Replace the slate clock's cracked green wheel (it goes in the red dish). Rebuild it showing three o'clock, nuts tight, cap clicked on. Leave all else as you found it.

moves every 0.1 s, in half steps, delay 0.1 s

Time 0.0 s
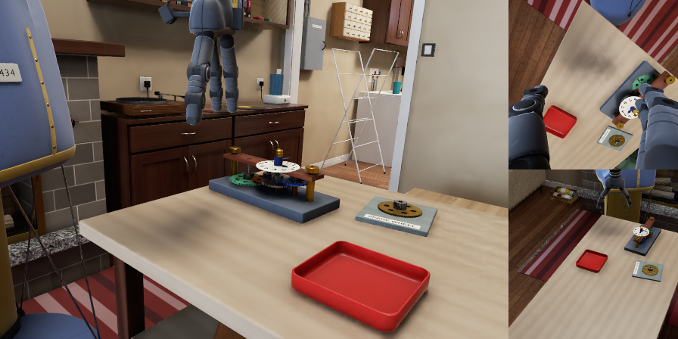C514 R481512413499600500516500599152t500408677i515590678m485590678e402399341

R499500502
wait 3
R497500503
hold
hold
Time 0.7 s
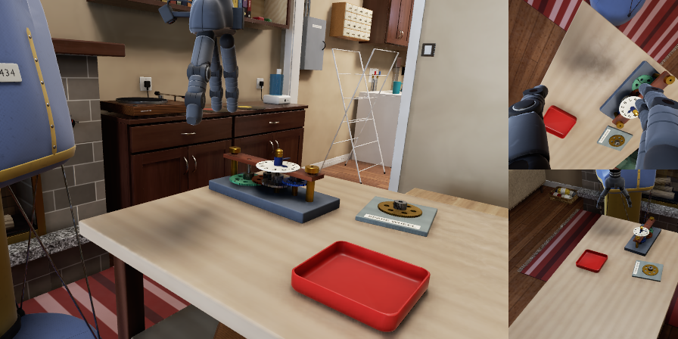C514 R481512413499600500516500599152t500408677i515590678m485590678e402399341

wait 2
Rt500501500i500499500m500499500
R501502504t500509500i500491500m500491500
R502502505500498500500t500512500i500488500m500488500
R502502505t500511499i500489499m500489499
R500500506t500508499i500490499m500490499
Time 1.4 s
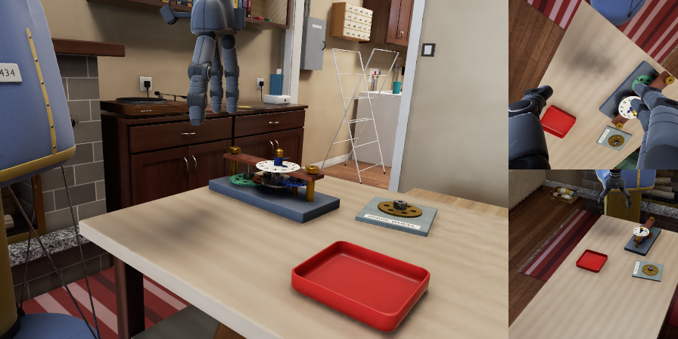C514 R482512413499600500516500599142t500417677i515581679m485581679e403399342

R500500506500498500500t500506500i500489500m500489500
R502502507t500506500i500488500m500488500
R504504508498498499500t500506500i500488500m500488500
R506502508498496499500t500507500i500488500m500488500
